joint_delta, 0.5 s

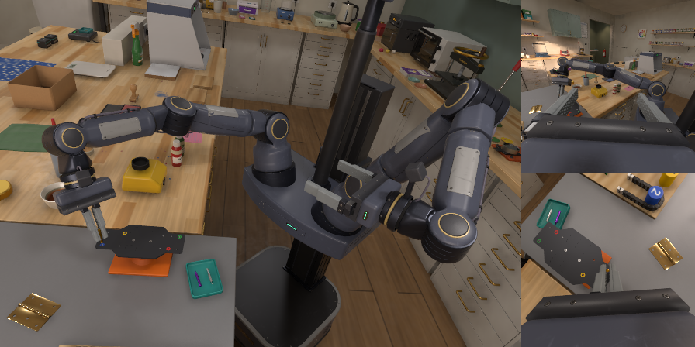R joints 9 72 58 24 -45 92 -77, 687 -122 98, 1 50 -87, 100 -2 0, 5. L joints 61 4 34 101 58 104 64, 358 215 341, 7 -100 -7, -100 -6 -3, 110. Torso joints 496. Camera 848 453 702, -62 -52 -59, -71 69 14

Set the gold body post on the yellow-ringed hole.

R591433534709511456545495 L500501500500500499500500
